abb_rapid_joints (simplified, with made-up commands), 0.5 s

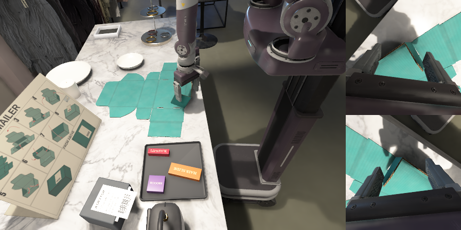R joints -16 36 42 94 -3 8 -29, 380 -101 82, 0 -1 -100, -74 67 -1, 88. L joints -18 45 26 104 0 5 -29, 378 88 83, 0 0 -100, 72 69 0, 87. Torso joints 939. Base. Camera 325 761 663, 13 -68 -73, -99 -10 -8
T_ROB_R: MoveAbsJ [-15.8,36.0,42.2,93.8,-2.9,7.7,-29.1], v10, fine, tool0;
T_ROB_R: g_MoveTo 87.6;
T_ROB_L: MoveAbsJ [-17.6,44.7,26.2,104.3,0.3,4.6,-29.0], v10, fine, tool0;
T_ROB_L: g_MoveTo 87.3;
Set_torso [939.1];
Set_base [0.0,0.0,0.0];

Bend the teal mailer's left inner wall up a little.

T_ROB_R: MoveAbsJ [-15.4,32.3,37.4,92.5,-1.4,17.9,-4.9], v150, fine, tool0;
T_ROB_R: g_MoveTo 91.6;
T_ROB_L: MoveAbsJ [-1.4,40.2,23.8,105.7,-0.3,10.5,-18.0], v200, fine, tool0;
T_ROB_L: g_MoveTo 11.7;
